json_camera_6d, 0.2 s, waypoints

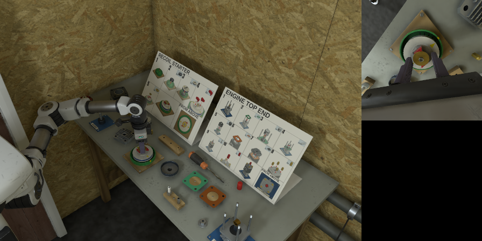R -166 112 1395, 1 77 64, -18 -63 76, 42. Base. Camera 1886, 0 -77 -64
{"arm": {"position": [-0.166, 0.112, 1.395], "rotation": [-0.983, 0.121, -0.136, -0.182, -0.628, 0.757], "gripper": 0.042}, "base": [0.000, 0.000, 0.000]}

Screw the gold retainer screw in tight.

{"arm": {"position": [-0.166, 0.110, 1.393], "rotation": [-0.880, 0.310, -0.360, -0.475, -0.561, 0.678], "gripper": 0.041}, "base": [0.000, 0.000, 0.000]}
